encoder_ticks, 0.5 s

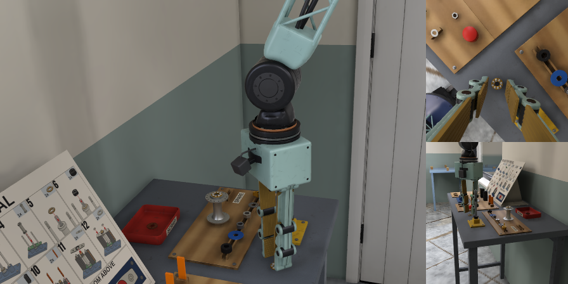R joints -3 44 110 0 26 -39, 757 37 39, 0 0 -100, 67 -74 0, 36. Torso joints 164. Camera 548 861 612, 34 -86 -37, -94 -35 -6
2015,2547,3302,2046,2345,1601,36,164

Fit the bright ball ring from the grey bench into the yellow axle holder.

2015,2558,3302,2047,2332,1601,36,164
